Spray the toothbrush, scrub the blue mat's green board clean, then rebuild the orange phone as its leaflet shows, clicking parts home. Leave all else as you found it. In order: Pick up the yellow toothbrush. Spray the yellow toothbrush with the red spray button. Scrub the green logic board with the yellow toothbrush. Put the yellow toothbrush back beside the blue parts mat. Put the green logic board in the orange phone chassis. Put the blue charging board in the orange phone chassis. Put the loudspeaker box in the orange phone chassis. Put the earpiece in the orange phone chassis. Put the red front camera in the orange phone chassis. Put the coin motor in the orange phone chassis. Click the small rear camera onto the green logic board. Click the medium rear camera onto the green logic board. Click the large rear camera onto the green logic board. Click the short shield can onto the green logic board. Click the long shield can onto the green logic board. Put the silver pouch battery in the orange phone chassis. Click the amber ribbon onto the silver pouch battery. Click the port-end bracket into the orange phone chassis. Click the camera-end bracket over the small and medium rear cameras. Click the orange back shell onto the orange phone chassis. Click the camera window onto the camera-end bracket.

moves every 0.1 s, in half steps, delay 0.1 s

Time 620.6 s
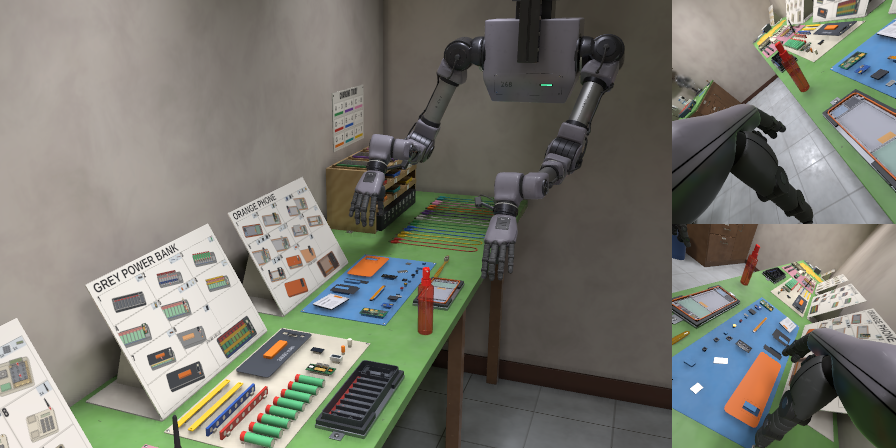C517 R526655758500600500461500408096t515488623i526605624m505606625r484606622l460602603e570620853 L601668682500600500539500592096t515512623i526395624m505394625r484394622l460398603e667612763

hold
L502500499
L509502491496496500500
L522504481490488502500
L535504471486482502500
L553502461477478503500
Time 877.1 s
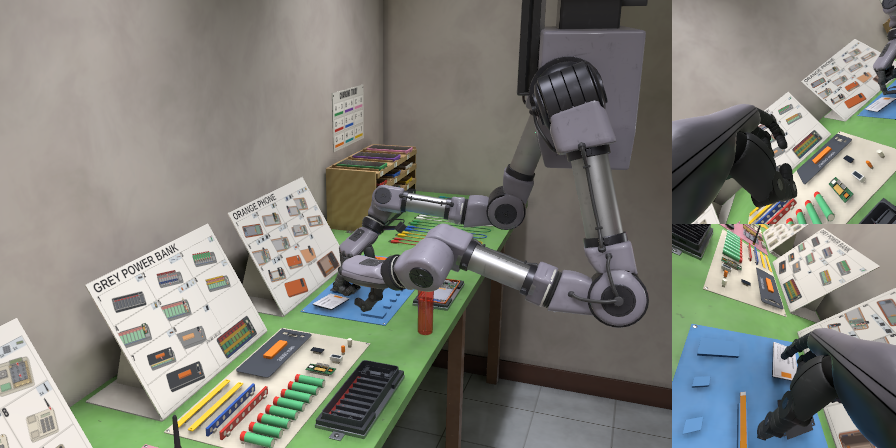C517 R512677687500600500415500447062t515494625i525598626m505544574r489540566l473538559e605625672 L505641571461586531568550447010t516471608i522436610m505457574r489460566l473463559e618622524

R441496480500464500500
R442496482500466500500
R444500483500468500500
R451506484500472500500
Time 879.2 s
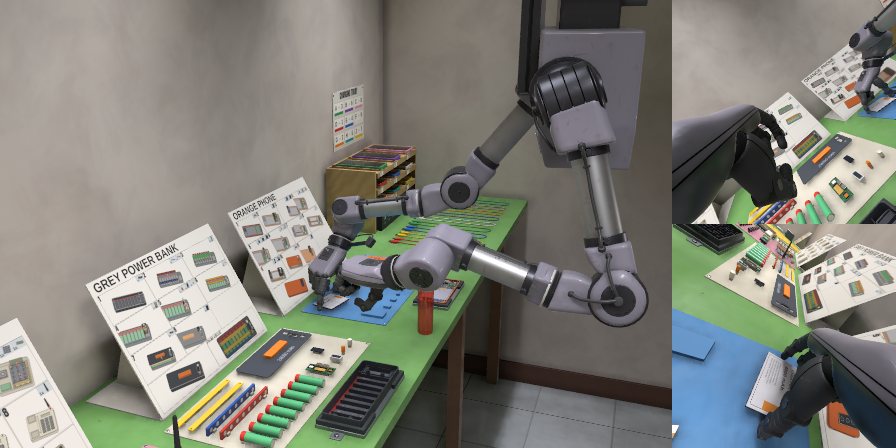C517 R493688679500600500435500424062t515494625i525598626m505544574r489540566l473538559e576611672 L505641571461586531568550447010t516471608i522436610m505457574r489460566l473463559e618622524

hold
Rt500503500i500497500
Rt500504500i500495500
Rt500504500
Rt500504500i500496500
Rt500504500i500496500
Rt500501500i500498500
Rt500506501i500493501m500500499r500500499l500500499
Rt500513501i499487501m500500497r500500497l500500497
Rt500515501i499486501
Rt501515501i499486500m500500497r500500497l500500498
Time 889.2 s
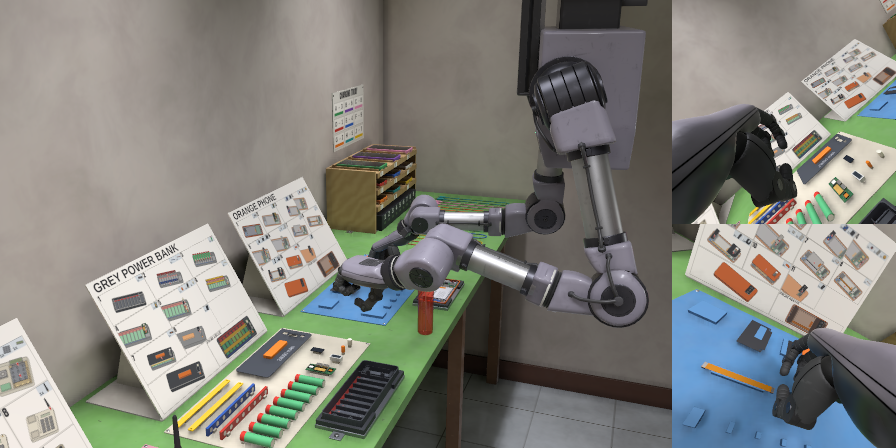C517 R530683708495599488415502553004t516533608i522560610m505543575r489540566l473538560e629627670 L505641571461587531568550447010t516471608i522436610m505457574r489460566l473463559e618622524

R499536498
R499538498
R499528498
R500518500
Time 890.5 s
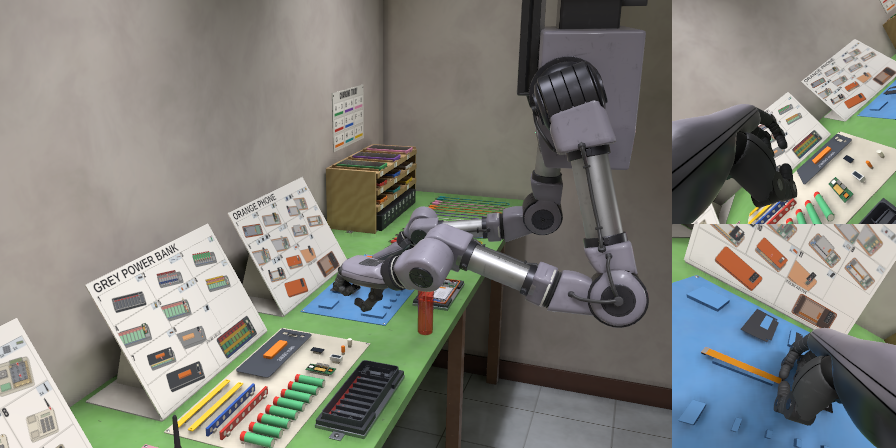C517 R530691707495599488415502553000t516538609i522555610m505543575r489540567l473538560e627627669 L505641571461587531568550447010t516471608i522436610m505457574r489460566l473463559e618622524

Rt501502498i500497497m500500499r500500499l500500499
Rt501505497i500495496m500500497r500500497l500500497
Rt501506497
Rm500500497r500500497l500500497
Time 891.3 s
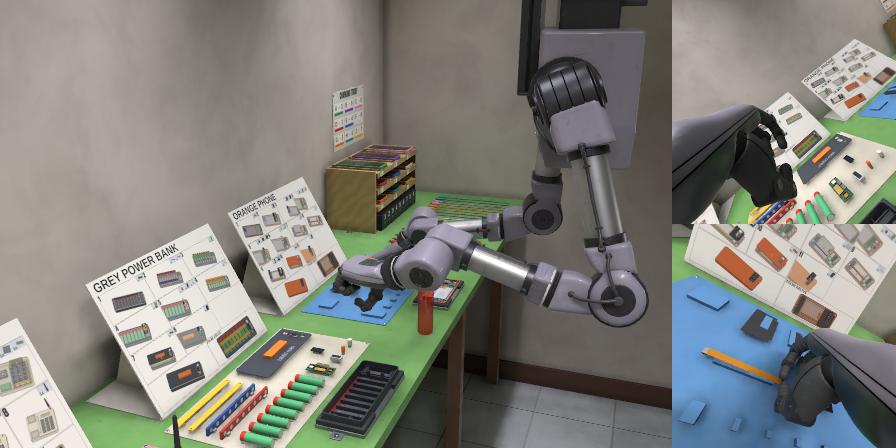C517 R530691707495599488415502553000t515537608i521554609m505543569r489540561l473538555e627627669 L505641571461587531568550447010t516471608i522436610m505457574r489460566l473463559e618622524

R500482500m500500497r500501497l500501498
R504466500
R527460497m500500497r500501498l500501498
R556462493
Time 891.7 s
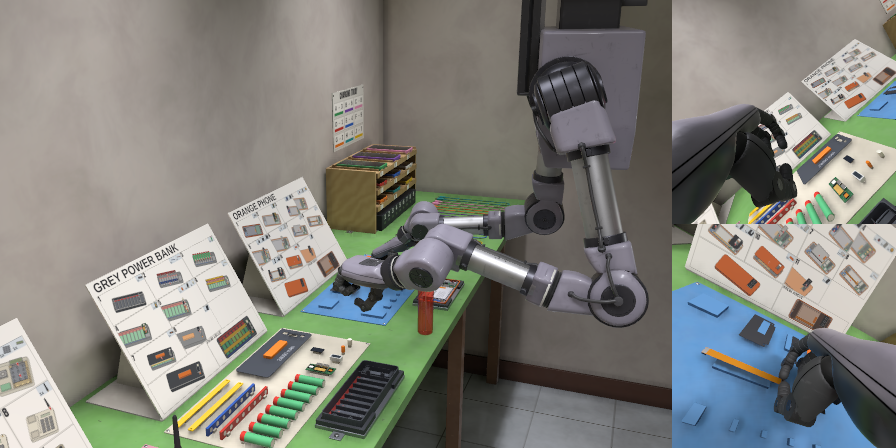C517 R531686707495599488415502553000t515537608i521554610m505543566r488541558l473539553e628627669 L505641571461586531568550447010t516471608i522436610m505457574r489460566l473463559e618622524

R578478489m500501498r500501499l500501498
R589494489
R591502488500500500500
R591502488
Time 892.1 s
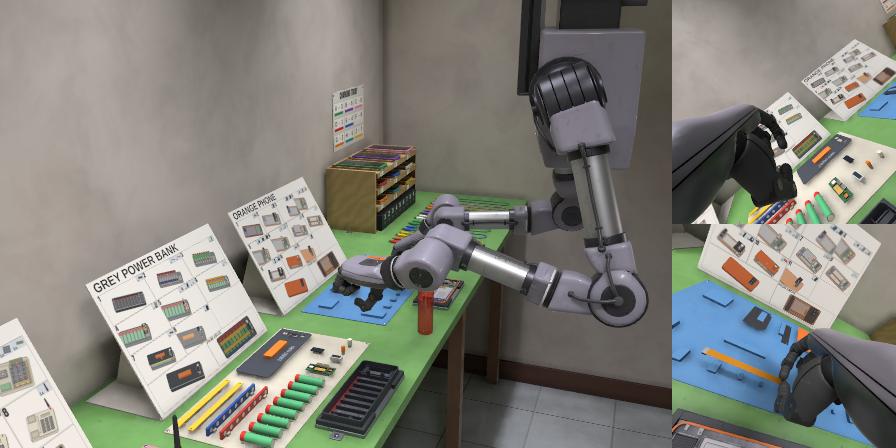C517 R548682705495599488415502553000t515537608i521554610m505544563r488542557l472540551e644625669 L505641571461587531568550447010t516471608i522436610m505457574r489460566l473463559e618622524

R589502489
R593502487
R587506488
R575510491
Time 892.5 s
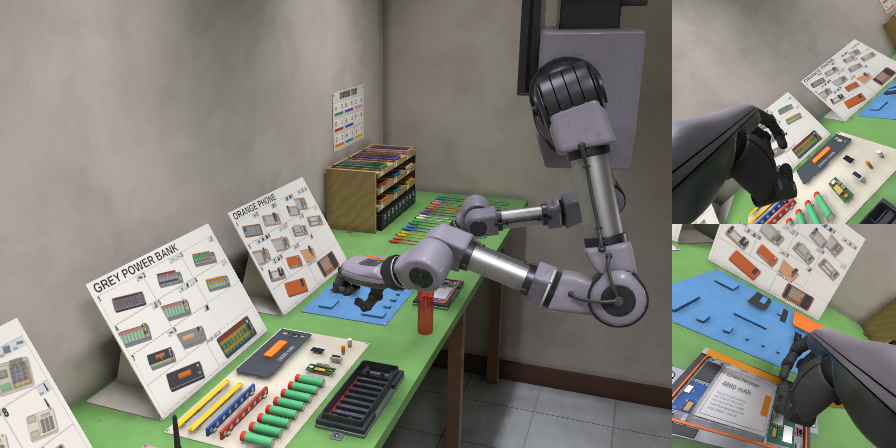C517 R565683703495599489415502553000t515537608i521554610m505544563r488542557l472540551e664618670 L505641571461587531568550447010t516471608i522436610m505457574r489460566l473463559e618622524

R550514495
R527516497
R510516498
R504510498
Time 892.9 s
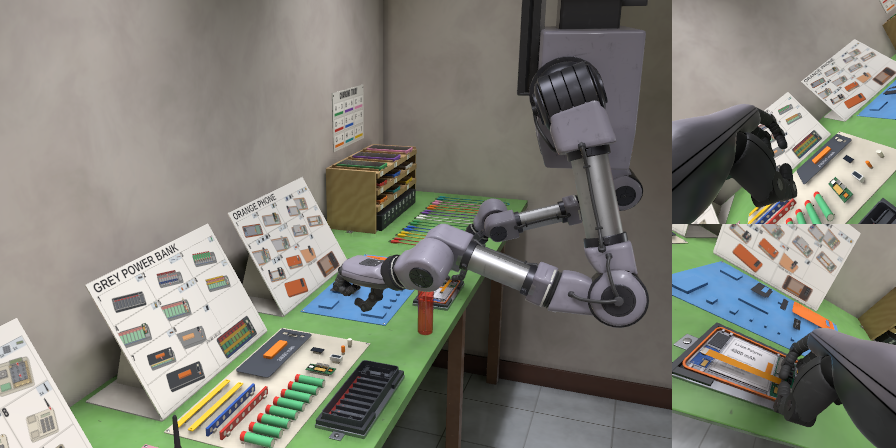C517 R576686701495599488415502553000t515537608i521554610m505544563r488542557l472540551e673613670 L505641571461587531568550447010t516471608i522436610m505457574r489460566l473463559e618622524

R500504500
R500502500
hold
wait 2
R500504500504500498500
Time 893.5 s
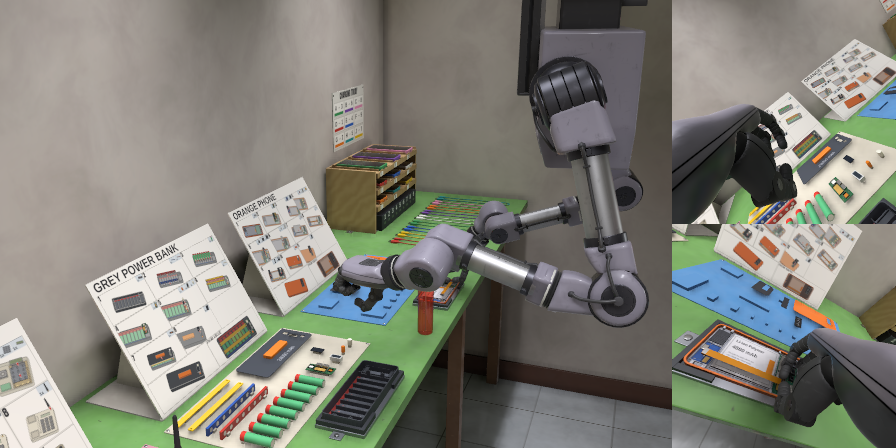C517 R577687701495599488415502553000t515537608i521554610m505544563r488542557l472540551e673613669 L505641571461587531568550447010t516471608i522436610m505457574r489460566l473463559e618622524

R500506500507502497500
R499508498507502497500
R500508500
R500508500
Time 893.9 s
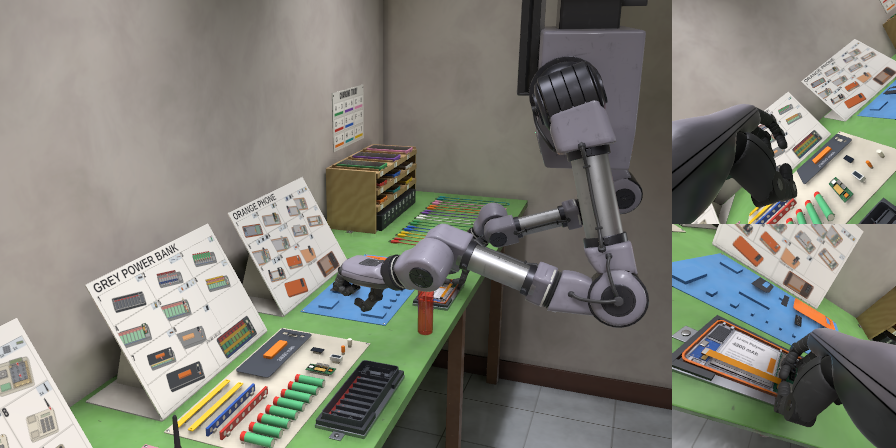C517 R577688701496600492416501554000t515537608i521554610m505544563r488542557l472540551e672614667 L505641571461587531568550447010t516471608i522436610m505457574r489460566l473463559e618622524

hold
R500502500
hold
hold
hold
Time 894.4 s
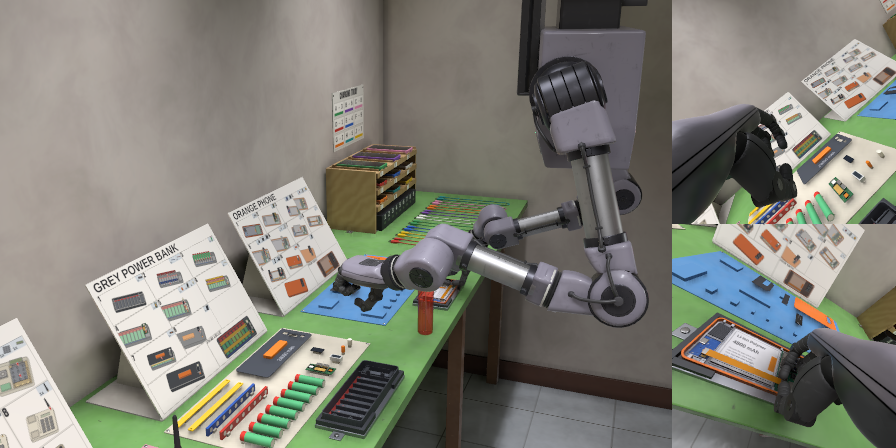C517 R577689701497600492416501554000t515537608i521554610m505544563r488542557l472540551e672614666 L505641571461587531568550447010t516471608i522436610m505457574r489460566l473463559e618622524

Rt501505498i500496498r500501499
Rt500502499i500499499r500501500
Rt500499500i500501500r500499500
Rr500499501
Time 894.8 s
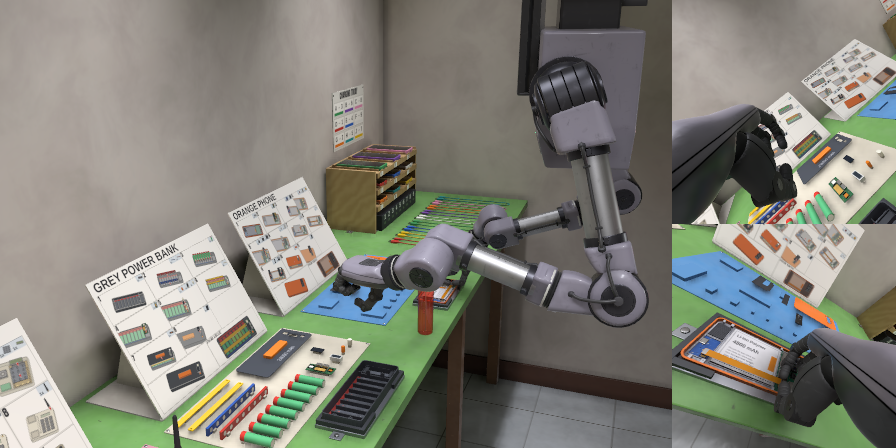C517 R577689701497600492416501554000t515537608i522554610m505544563r488543556l472540551e672614666 L505641571461587531568550447010t516471608i522436610m505457574r489460566l473463559e618622524

Rt500498500i500501500
Rt500496500i500505500m500499504r500499503l500499503
Rt500497500m500499507r500499505l500499504
Rm500499507r500498506l500499505
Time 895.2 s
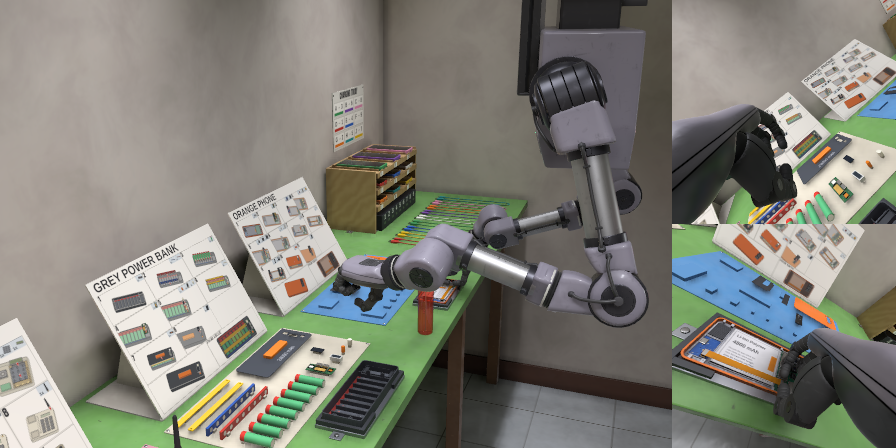C517 R577689701497600492416501554002t515534608i522558609m505544566r488541558l473539553e672614666 L505641571461587531568550447010t516471608i522436610m505457574r489460566l473463559e618622524

Rm500500506r500499506l500499505
R500496500l500499504
R500494500m500500503
R500492500r500500501
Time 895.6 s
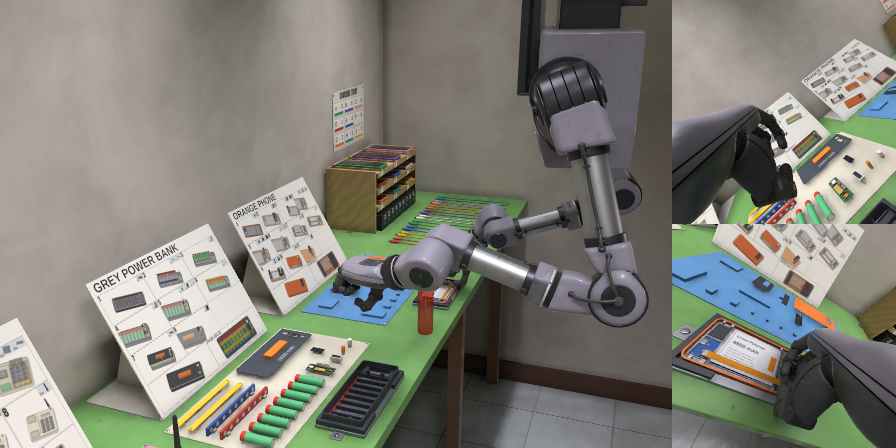C517 R577688701497600492416501554004t515533608i522560610m505543573r489540565l473538558e672614666 L505641571461587531568550447010t516471608i522436610m505457574r489460566l473463559e618622524

R500490500l500500501
hold
hold
R500500500
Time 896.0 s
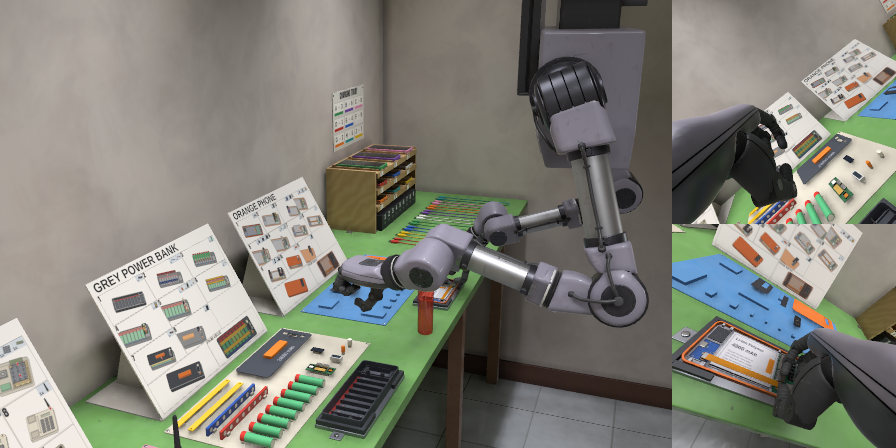C517 R577687701497600492416501554003t515533608i522560610m505543574r489540566l473538560e672614667 L505641571461587531568550447010t516471608i522436610m505457574r489460566l473463559e618622524

hold
R499500498502500499500t500502500i500498500
R494500487504500498500t500505500i499495500
R488500473505500498500
R481502456507500497500t500504500i499495500
R480502450507500497500t500503500i499495500
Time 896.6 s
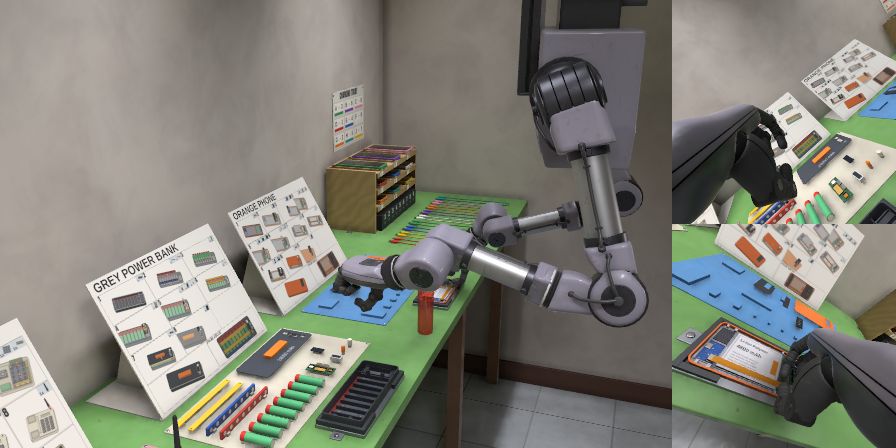C517 R576687699498600495416501554000t515537608i522556610m505543574r489540566l473538560e671615662 L505641571461587531568550447010t516471608i522436610m505457574r489460566l473463559e618622524

R484502459507500497500t500503500i499495500
R489502474t500503500
R494502487502500499500t500501500i500499500
Rt501504498i500496497m500500499l500500499
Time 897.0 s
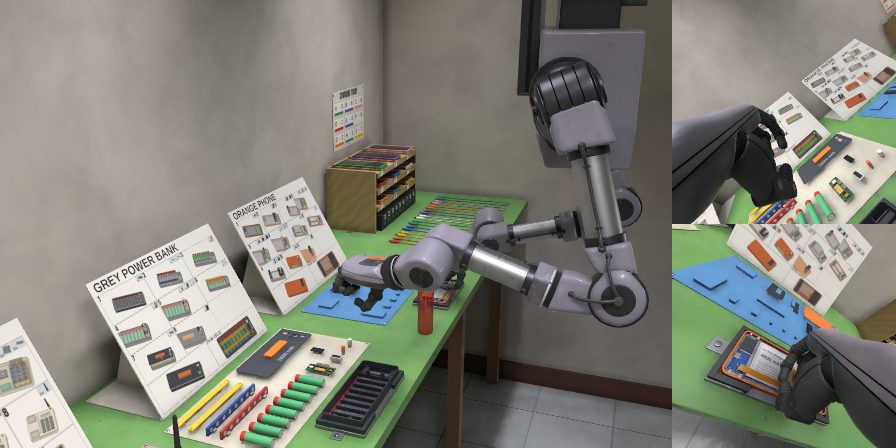C517 R572687690500600500416500554000t515540609i521551610m505543574r489540566l473538560e665617648 L505641571461587531568550447010t516471608i522436610m505457574r489460566l473463559e618622524

R499506498t501503498i500496497m500500497r500500498l500500498
R500510500i500497498r500500497l500500497
R500512500m500500497r500500497
R500514500m500500497r500501497l500501498
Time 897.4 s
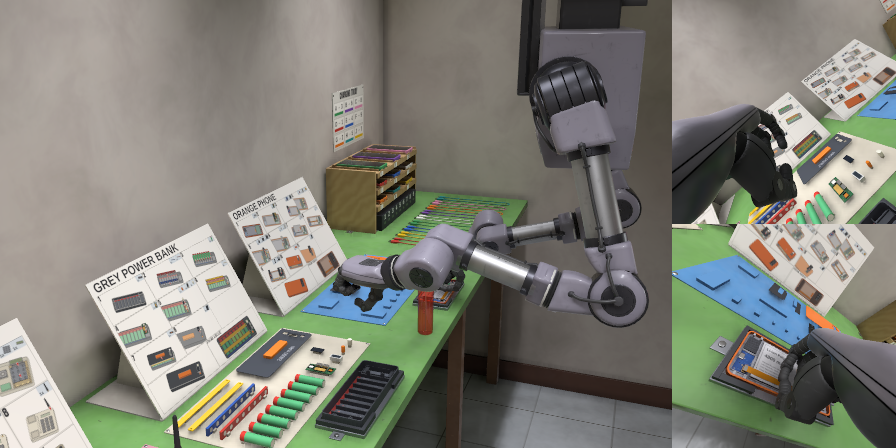C517 R572689690500600500416500554000t515540608i521550609m505543572r489540564l473538558e664618647 L505641571461587531568550447010t516471608i522436610m505457574r489460566l473463559e618622524

R500514500t501504499i500495498m500501498
R502514499t501509496i499491495m500501498r500501498l500501498
R502512499t502514494i499488492m500500497r500501498l500500498
Rm500500497r500501497l500501498
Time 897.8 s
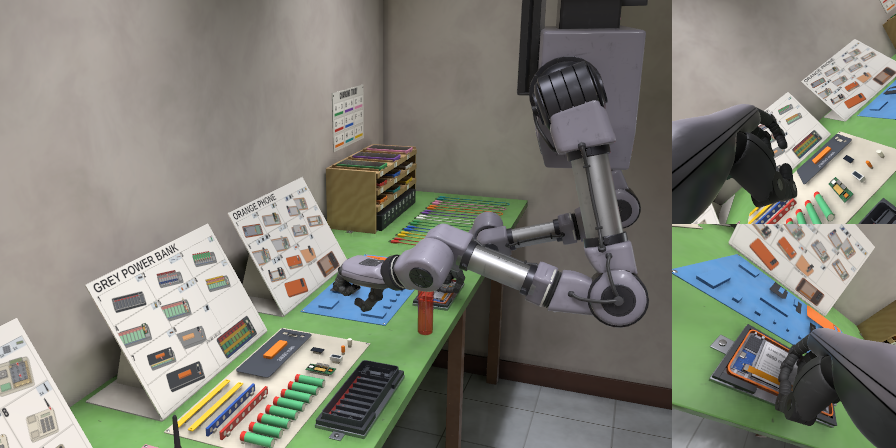C517 R572690690499600500416499554000t515539607i521549609m505544569r489541561l473539555e664618647 L505641571461587531568550447010t516471608i522436610m505457574r489460566l473463559e618622524

R504502498i499490493m500500497l500501498
R504494498m500500497r500501497l500501498
R502490499m500501498l500501498
R500486500m500501498r500501498
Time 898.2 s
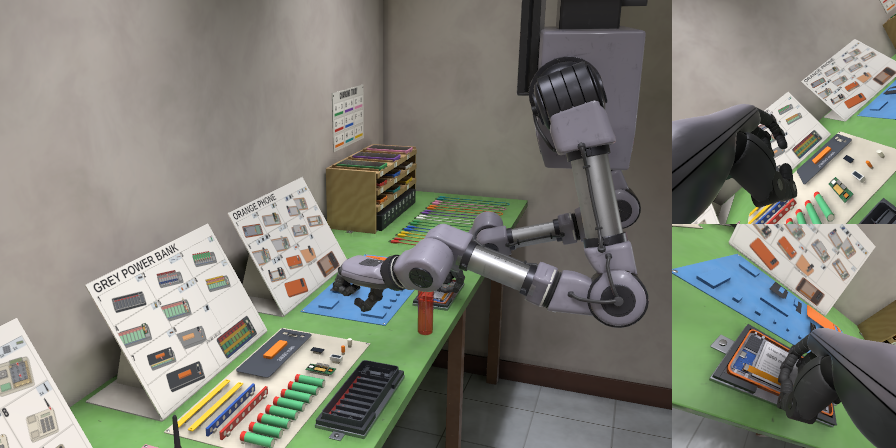C517 R572689690500600500416500554000t514542607i521548608m505544565r488542558l472540553e664618647 L505641571461587531568550447010t516471608i522436610m505457574r489460566l473463559e618622524

hold
hold
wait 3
Rt503509496i499492495m500501498r500501499l500500499
Rt503503499i500497498m500501497r500501498l500501498
